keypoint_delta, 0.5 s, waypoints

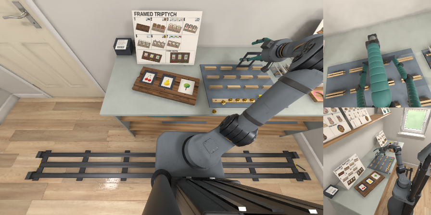R 569 451 623, 0 65 76, 86 -39 32, 105. Base. Camera 564, 0 89 47, 100 0 0

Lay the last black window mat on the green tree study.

R433461485504513479501530480 B500501500
